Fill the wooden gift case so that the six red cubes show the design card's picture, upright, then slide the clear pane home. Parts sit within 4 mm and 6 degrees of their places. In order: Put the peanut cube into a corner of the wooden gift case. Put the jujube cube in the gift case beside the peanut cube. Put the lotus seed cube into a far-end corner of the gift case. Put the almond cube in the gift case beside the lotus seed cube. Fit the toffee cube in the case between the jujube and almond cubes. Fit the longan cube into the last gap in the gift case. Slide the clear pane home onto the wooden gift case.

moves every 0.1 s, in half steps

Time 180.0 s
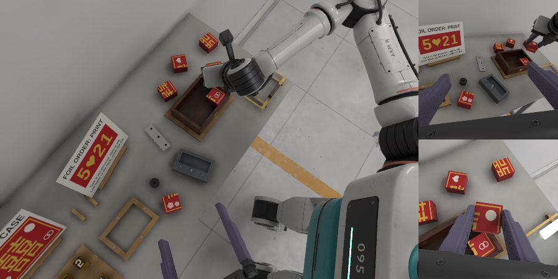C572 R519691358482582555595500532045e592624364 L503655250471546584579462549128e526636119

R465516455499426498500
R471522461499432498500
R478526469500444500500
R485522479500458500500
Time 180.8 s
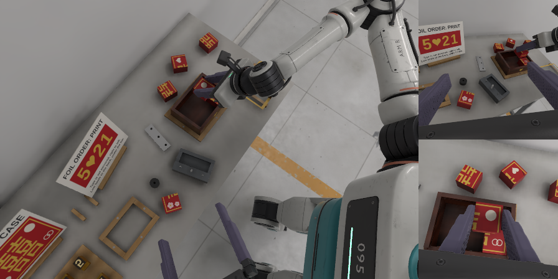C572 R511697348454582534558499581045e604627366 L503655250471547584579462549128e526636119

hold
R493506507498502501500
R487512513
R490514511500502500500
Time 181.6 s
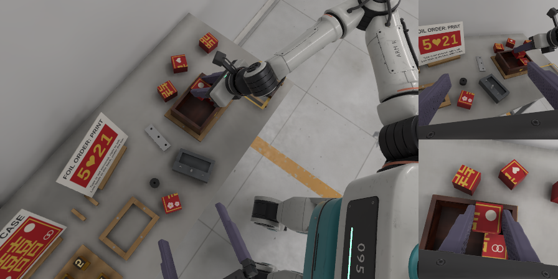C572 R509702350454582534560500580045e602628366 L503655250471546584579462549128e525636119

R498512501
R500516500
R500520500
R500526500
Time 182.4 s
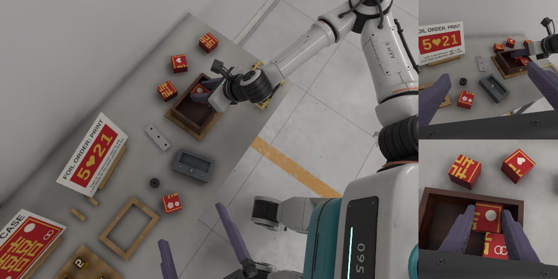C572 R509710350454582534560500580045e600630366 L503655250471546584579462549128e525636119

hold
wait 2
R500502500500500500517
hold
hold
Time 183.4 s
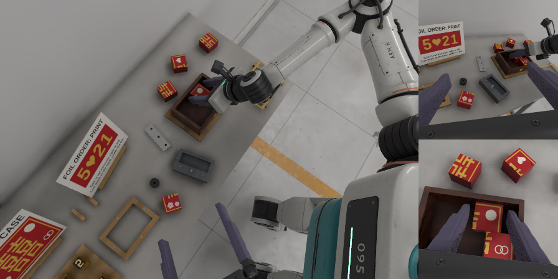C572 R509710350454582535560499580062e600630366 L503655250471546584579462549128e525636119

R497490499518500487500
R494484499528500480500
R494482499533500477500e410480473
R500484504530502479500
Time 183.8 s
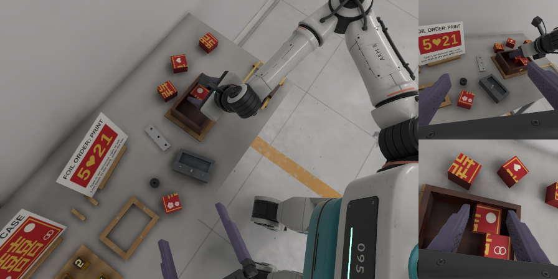C572 R508707350466579551557474578062e586627362 L503655250471547584579462549128e525636119

R509488515516502488500
R516496523504500495500
R519500526
R515500521
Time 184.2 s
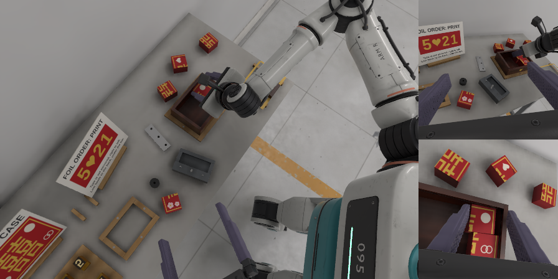C572 R511706355469578554557469576062e586627362 L503655250471546584579462549128e525636119

R509500515
R505500509
hold
hold
R499500498
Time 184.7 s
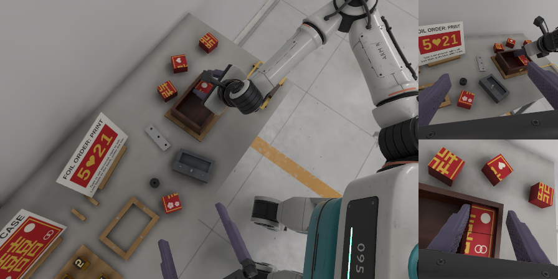C572 R512706356469578554557469576062e588627363 L503655250471546584579462549128e525636119

hold
R496490498500502500500
R494480499498504501500
R486464511497514507500
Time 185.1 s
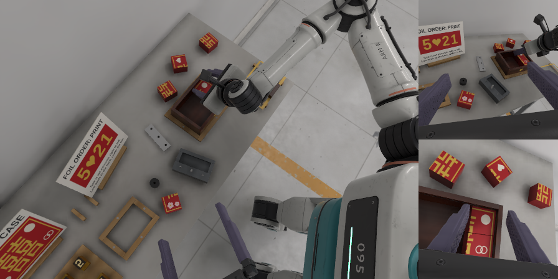C572 R512705356469578555557469576062e588626363 L503655250471546584579462549128e525636119

R475458527493528511500
R455464549491546520500
R441482565490560525500e455494483
R440514567492562529500e438504475
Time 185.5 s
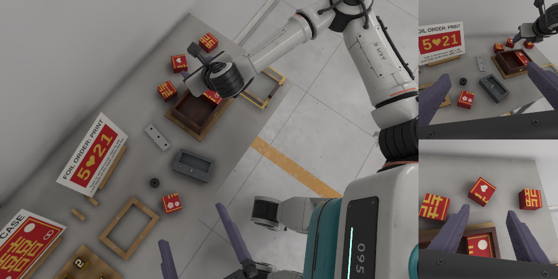C572 R505697364476578558578481559062e582625361 L503655250471546584579462549128e525636119

R445534562495556526500
R460540546496542521500
R476534526499528514500
R490520511501512509500
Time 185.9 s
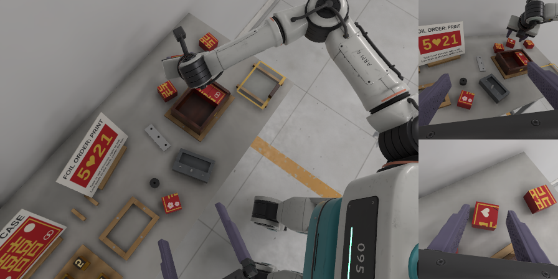C572 R494704375485577562597497526062e571629356 L503655250471547584579462549128e525636119

hold
hold
R500500500
R498500501500500500490
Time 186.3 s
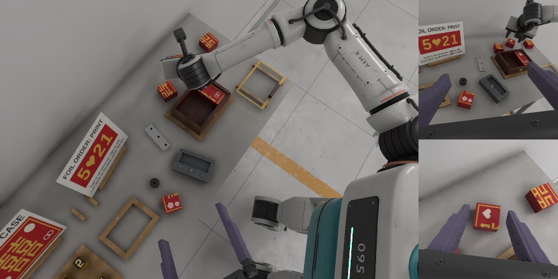C572 R494705376485577562597500523062e571629356 L503655250471546584579462549128e525636119

R499506503
R499514506
R499522510
R497528511
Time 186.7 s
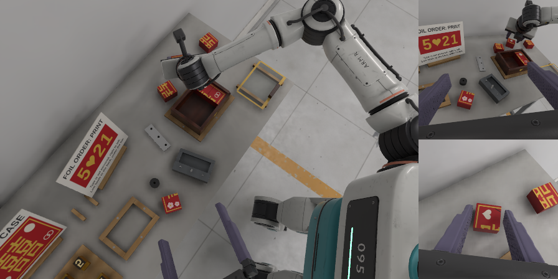C572 R493708377485577562597500523052e571630355 L503655250471546584579462549128e526636119

R496524509
R498516508
R499508503
hold
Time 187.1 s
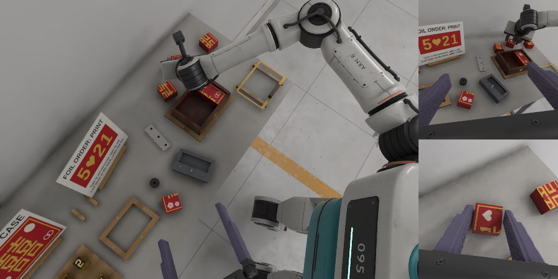C572 R493712379485577562597500523052e570632355 L503655250471546584579462549128e526636119

R500500500
hold
R500500500502500499497
R500500500502500499496
hold
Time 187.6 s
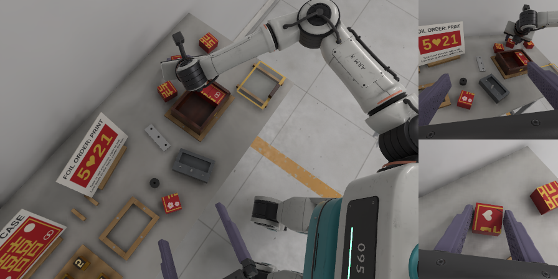C572 R493712379485576563597499523052e570632355 L503655250471546584579462549128e526636119

hold
R500500500500500500497
hold
R500500500500500500497
hold
R500498500
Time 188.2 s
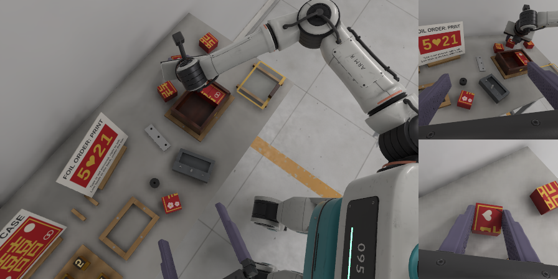C572 R493712379485576563597499523045e570632355 L503655250471546584579462549128e526636119

R500488500
R500474500498498501500
R500458496498492501500
R500446493500482500500
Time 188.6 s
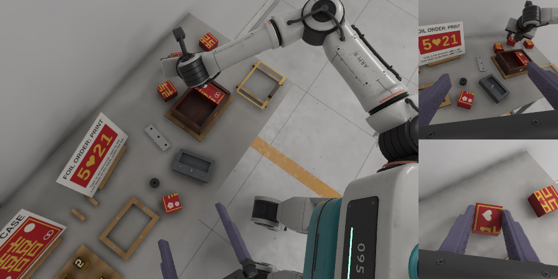C572 R493707379484577562597500526045e572630356 L503655250471546584579462549128e526636119

R502442485502464499500
R504446476500446500500
R505456466500434500500e594484534
R505464459500428500500e597490527
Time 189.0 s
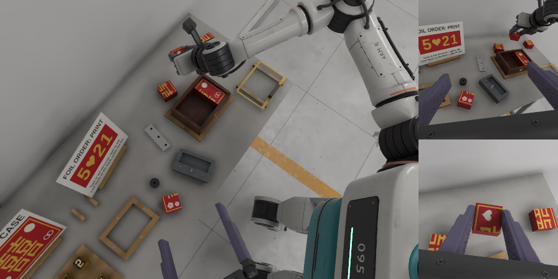C572 R494695374462576552581500559045e588626363 L503655250471546584579462549128e526636119

R506472452499424498500
R506476449499422498500
R508482448500422500500
R510488447500424500500
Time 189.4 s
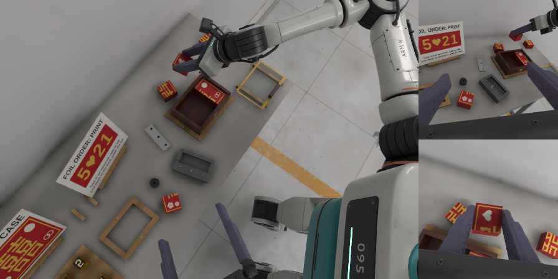C572 R495690363440577523535500593045e607628366 L503655250471546584579462549128e525636119

R511494446500424500500
R512498448500424500500
R512506450502426499500
R512508450502426499500
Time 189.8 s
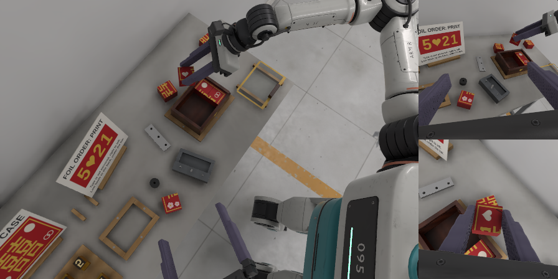C572 R498689352437577488481500598045e614630366 L503655250471546584579462549128e526636119

R512514450500424500500
R512520455499422498500e452492499
R511522460500430500500e442490498
R509520469498442501500e444498497
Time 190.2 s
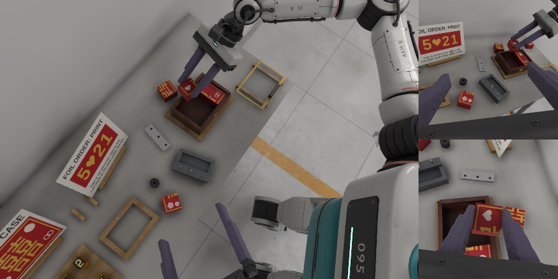C572 R500692343450577460437500578045e606628366 L503654250471546584579462549128e525636119

R506518480500462500500
R503512489500480500500
R502506496500490500500
hold
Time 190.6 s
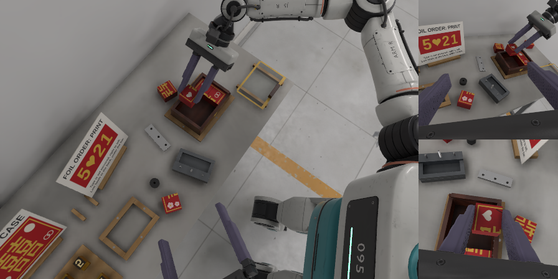C572 R501696339462576448420500559045e600629366 L503655250471546584579462549128e525636119

R500500500
hold
hold
R503504486
R509508469
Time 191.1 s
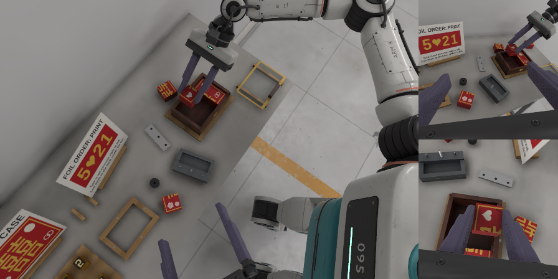C572 R501696338462576448419500559045e600629366 L503655250471546584579462549128e525636119

R513510459503502501500
R513510459
R509512473500500500500
R504518491
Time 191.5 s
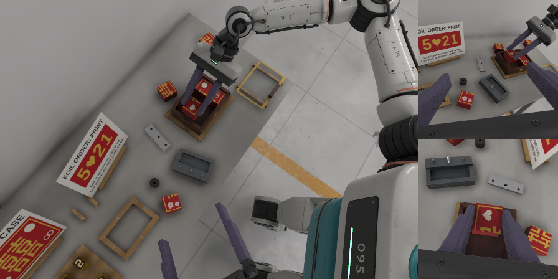C572 R503698330462577449420499560045e603630366 L503655250471546584579462549128e525636119

R499522498
R499524498
R499524498
R499524498
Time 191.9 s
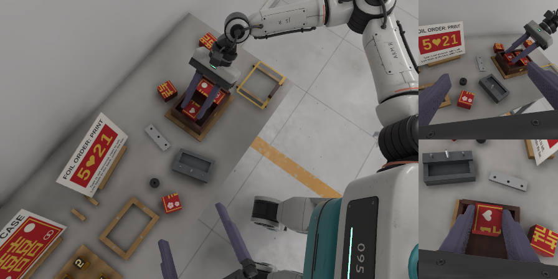C572 R503703330462577449420500560045e601631366 L503655250471546584579462549128e525636119

R499526498
R499526498
R499520498
R499512498
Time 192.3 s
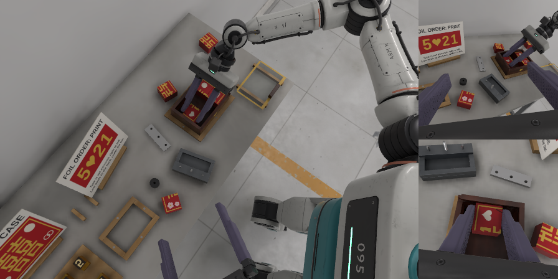C572 R503708330462577449420500559045e600632366 L503655250471547584579462549128e525636119

hold
R500502500
hold
hold
R500500500500500500517
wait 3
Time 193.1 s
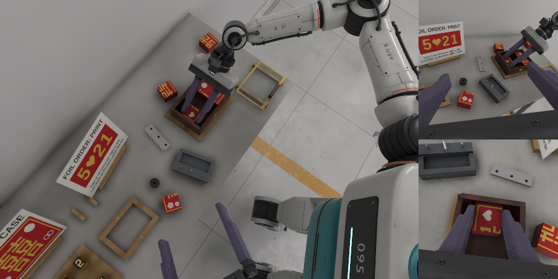C572 R503709330462577449420500559051e600632366 L503655250471546584579462549128e525636119

hold
hold
R498498501498500497500
R498494501493500488500
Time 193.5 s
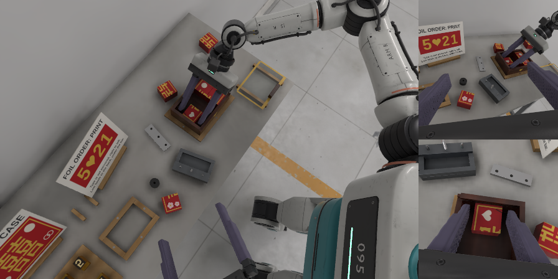C572 R503709330462577448420501560062e599632366 L503655250471546584579462549128e525636119

R499488498487500482500
R504488495487500482500
R509490492490500487500
R516496488496500493500
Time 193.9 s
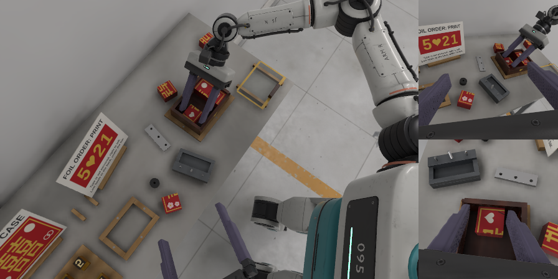C572 R504707329472576441421516559062e594632365 L503655250471546584579462549128e525636119

R520498483
R523500484
R519500488
R512502493e509494504
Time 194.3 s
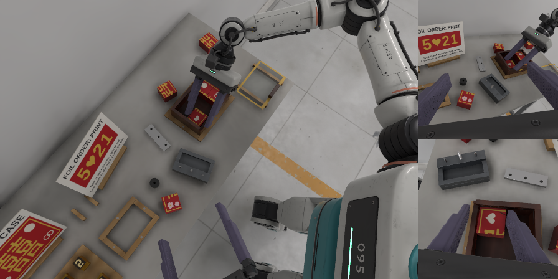C572 R508707325472576441421516559062e598632365 L503655250471546584579462549128e525636119

Re504494502
R502500499
hold
hold
R500500500 L497492499
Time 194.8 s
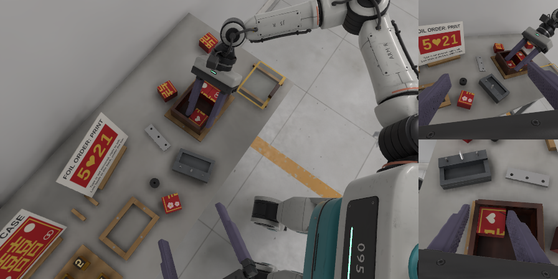C572 R509707325472576441421516559062e599631365 L503655250471546584579462549128e526636119

R498498501 L497482499
R497492502 L493468500
R496484500500502500500 L490456499
R493470488501506502500 L487446498
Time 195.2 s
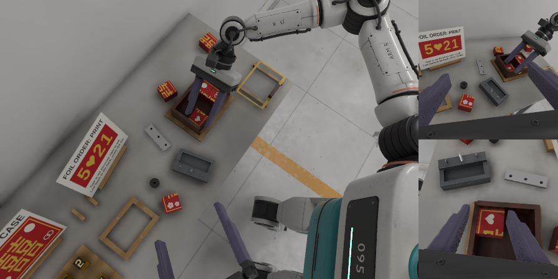C572 R508705325472576441421516559062e599631365 L501648250471546584579462549128e525633120

R489456471502510503500 L486444497
R483450445503518505500 L486444497
R478454422505526504500 L487452498
R473464404506530506500e492476498 L491464501
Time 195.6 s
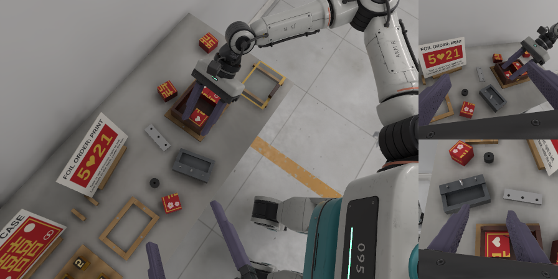C572 R505696314463577448429513569062e602628366 L499637249471547584579462549128e524628121

R472478393506530506500e465468493 L493476500
R473490395503528505500 L497488499
R473502404502524503500e431482484
R476514407505524504500e418508478 L500500500
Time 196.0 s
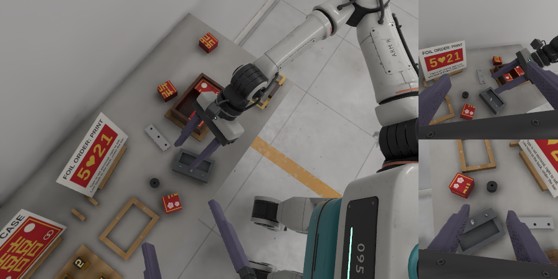C572 R500693294451577459442507581062e590622363 L498633249471547584579462549128e523627122

R474524405505526504500e401524465
R471532407503528505500
R472538416503528505500
R479538431503526505500
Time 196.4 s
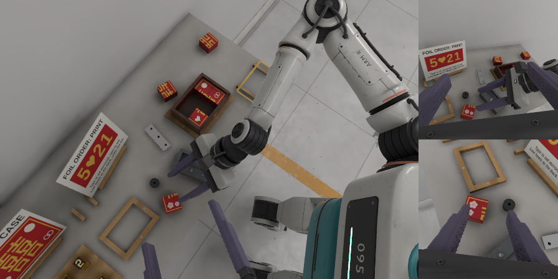C572 R494700272442577473460502592062e568629353 L498633249471547584579462549128e523627122

R485530453502518503500
R491520475501510502500
hold
R500502500
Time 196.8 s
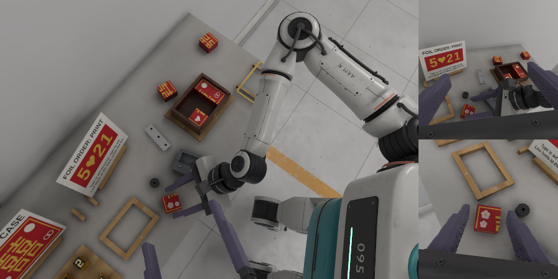C572 R492705265439577480469500595062e559634346 L498633249471547584579462549128e523627122

hold
hold
hold
R497506499500502500490
R494514499
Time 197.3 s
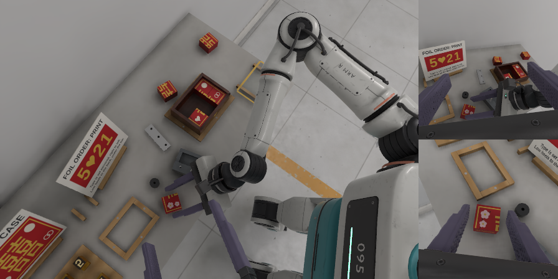C572 R491705265439577480469500595062e559634346 L498633249471546584579462549128e523627122

R492524498e493512493
R492530498e492512491
R492526498501500502500e493512493
R494518499
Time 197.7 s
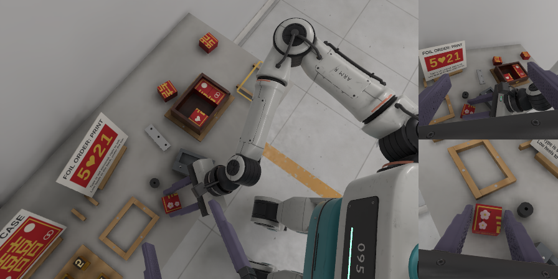C572 R490711265439577481470500595052e557637345 L498633249471546584579462549128e523627122

hold
R500502500
hold
hold
R500500500500500500497
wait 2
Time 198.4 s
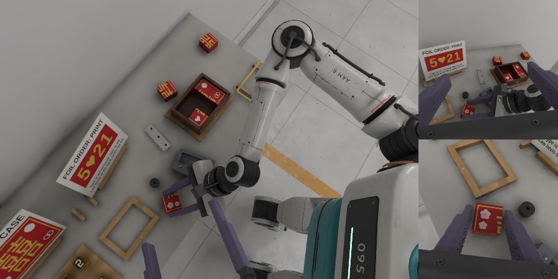C572 R489712265438576481470500595052e557638344 L498633249471546584579462549128e523627122

hold
R500500500500500500497
hold
R500500500500500500497
hold
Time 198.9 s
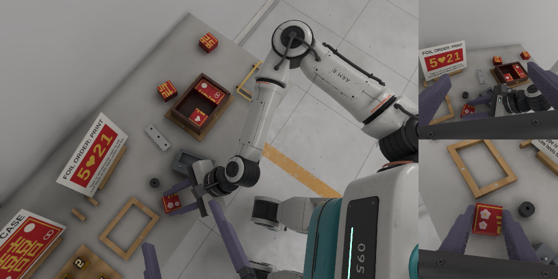C572 R489712265438576481470500595045e557638344 L498633249471546584579462549128e523627122

R500494500
R500482500
R501464506500504500500
R503446517500508500500
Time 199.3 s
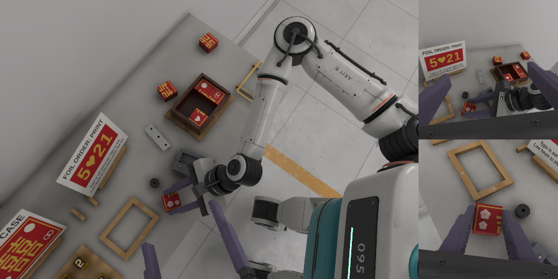C572 R489708265438576481471500596045e557636345 L498633249471546584579462549128e523627122

R507432538500516500500e519458519 Le500500500
R511426564500526500500e532452529
R517432588500534500500e547462534
R522446608500538500500e560474540 Le500500500
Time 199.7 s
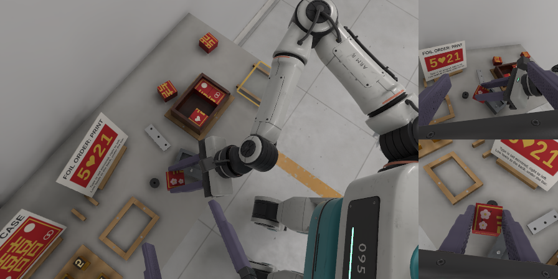C572 R492693278436576492488500599045e564627351 L498633249471546584579462549128e523627122

R525460621500540500500e568486542
R525468628500542500500e576486543
R527488631500542500500e578502539
R527498631502540499500e578506534
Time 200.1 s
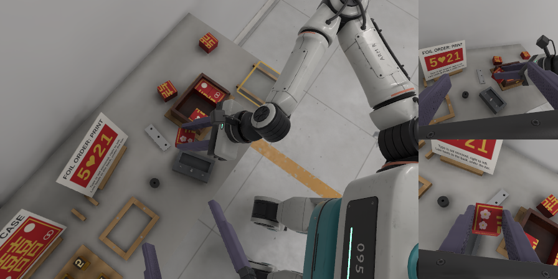C572 R498686309437576514522501598045e581625360 L498633249471546584579462549128e523627122

R527508631502540499500
R528524629500544500500
R524534615500542500500
R520538593502536499500
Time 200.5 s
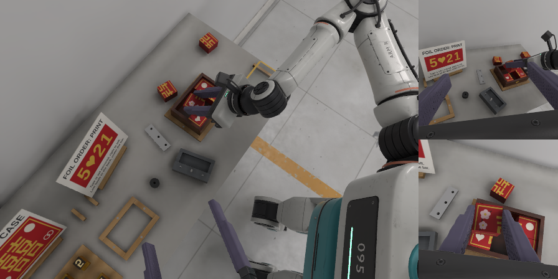C572 R504692335444577532550500586045e594629365 L498633249471546584579462549128e523627122

R517534565502528499500
R510526536500516500500
R503514517500508500500
R500506504
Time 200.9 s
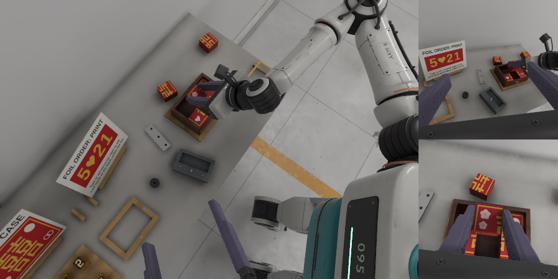C572 R506697342448577538560500580045e596631365 L498633249471546584579462549128e523627122

hold
hold
R484506493e477492493
R471512487
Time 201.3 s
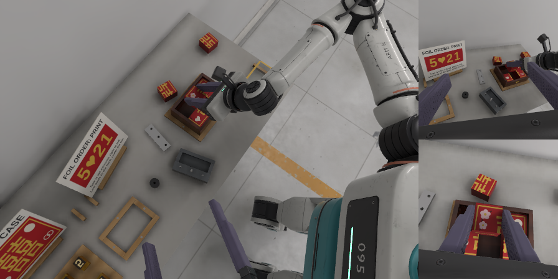C572 R504698341448577538560500580045e594630365 L498633249471546584579462549128e523627122

R477514489
R492514495500498500500
R498514501
R497516502
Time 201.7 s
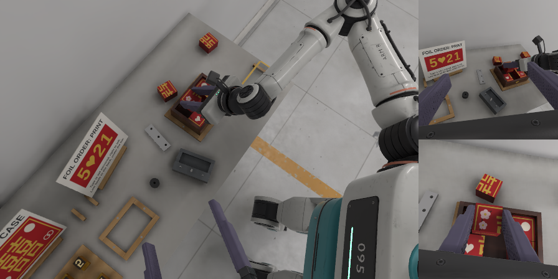C572 R501701340448577538559500581045e590631364 L498633249471546584579462549128e523627122

R498514501
R500512500
R500516500
R500522500
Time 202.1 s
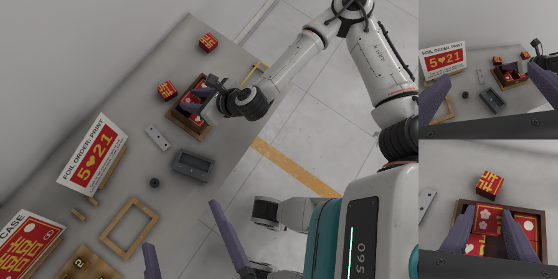C572 R501704340448577538559500581045e590632363 L498633249471546584579462549128e523627122

R502528499
R502528499
R500522500
R500512500
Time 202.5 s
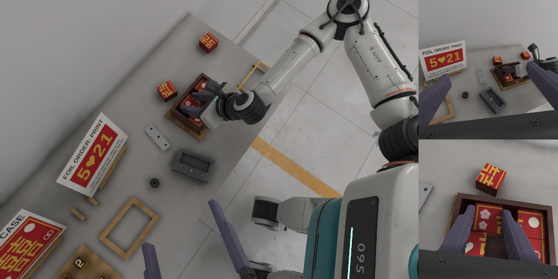C572 R501709340448577538559500581045e589634363 L498633249471546584579462549128e523627122

hold
R500500500
hold
hold
R500500500500500500517
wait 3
